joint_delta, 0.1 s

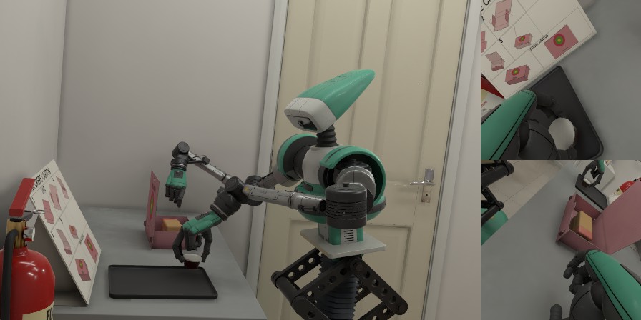R joints 35 49 4 89 84 -110 -71, 467 -388 62, 0 -5 -100, 14 99 -5, 27, tips 16 17 106, 16 76 108, 6 43 75, -10 40 66, -22 39 60. L joints 91 68 -88 127 48 -70 69, 499 207 51, 2 0 -100, -100 -4 -2, 42, tips 15 -16 124, 24 -71 125, 6 -74 125, -10 -41 59, -21 -40 53. Torso joints 198. Base. Camera 742 1667 498, -23 -97 -11, -97 22 10

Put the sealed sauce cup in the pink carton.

R496499498497497503496499t500500501i500500500m500500500r500500500l500500500 L523514521538494477512485t500492499i499503499m500505499r500500500l500499499 T503
